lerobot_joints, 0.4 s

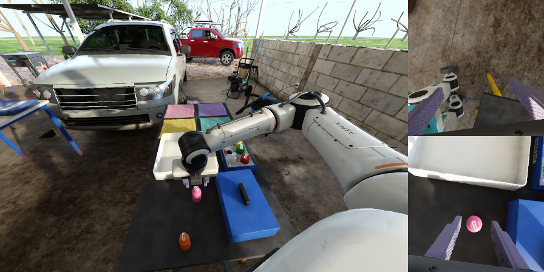R joints 90 40 -101 121 69 -85 106, 430 -163 112, 25 -11 -96, -39 -92 1, 57. L joints 112 72 -76 121 116 -115 -35, 320 320 338, 0 0 -100, 100 0 0, 128. Torso joints 389. Base. Head -29 37. Camera 146 -42 572, 70 -38 -61, -48 -88 0
{"right_j1.pos": 90.2, "right_j2.pos": 39.5, "right_j3.pos": -100.9, "right_j4.pos": 120.7, "right_j5.pos": 69.2, "right_j6.pos": -85.3, "right_j7.pos": 106.3, "right_grip.pos": 45, "left_j1.pos": 112.3, "left_j2.pos": 72.2, "left_j3.pos": -76.5, "left_j4.pos": 120.9, "left_j5.pos": 115.6, "left_j6.pos": -115.3, "left_j7.pos": -34.8, "left_grip.pos": 100, "t1.pos": 389.0, "forward.pos": 0.0, "left.pos": 0.0, "turn_left.pos": 0.0, "pan.pos": -28.6, "tilt.pos": 37.2}

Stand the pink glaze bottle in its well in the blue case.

{"right_j1.pos": 88.9, "right_j2.pos": 39.5, "right_j3.pos": -101.6, "right_j4.pos": 120.3, "right_j5.pos": 67.5, "right_j6.pos": -84.3, "right_j7.pos": 106.4, "right_grip.pos": 45, "left_j1.pos": 112.3, "left_j2.pos": 72.2, "left_j3.pos": -76.5, "left_j4.pos": 120.9, "left_j5.pos": 115.7, "left_j6.pos": -115.3, "left_j7.pos": -34.8, "left_grip.pos": 100, "t1.pos": 389.0, "forward.pos": -0.1, "left.pos": 0.0, "turn_left.pos": 0.0, "pan.pos": -28.6, "tilt.pos": 37.4}
